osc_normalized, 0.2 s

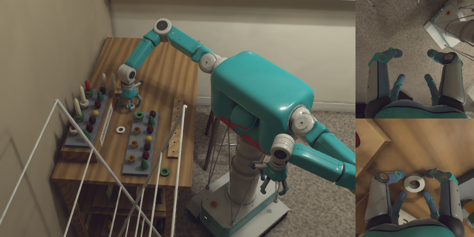R 363 -549 778, 1 1 -100, 62 78 1, 58, tips 0 -35 123, 36 0 123, 0 36 123, -36 0 123. L 306 337 963, -1 1 -100, 0 -100 -1, 70, tips 0 42 123, 41 0 123, 0 -41 123, -42 0 123. Base. Camera 1087 751 2100, -45 -56 -70, -78 63 0

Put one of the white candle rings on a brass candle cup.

[-0.001, -0.003, -0.013, 0.000, 0.000, 0.000, 0.08, 0.000, 0.000, 0.000, 0.000, 0.000, 0.000, 0.000, 0.000, 0.000, 0.000, 0.000, 0.000, 0.000, 0.000, 0.000, 0.000, 0.000, 0.000, -0.11, 0.000, 0.000, 0.000, 0.000, 0.000, 0.000, 0.000, 0.000, 0.000, 0.000, 0.000, 0.000, 0.000, 0.000, 0.000]
